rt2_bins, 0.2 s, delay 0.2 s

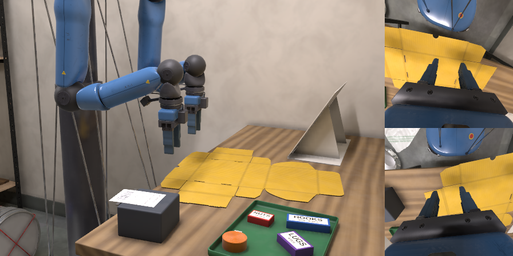R 334 -141 129, -1 9 -100, -14 99 9, 50. L 302 95 131, 0 0 -100, -14 99 0, 50. Base. Camera 851 -1165 454, -39 89 -23, 91 41 1

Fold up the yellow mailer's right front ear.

0 128 128 102 128 128 128 119 128 128 101 128 128 128 119 128 128 128
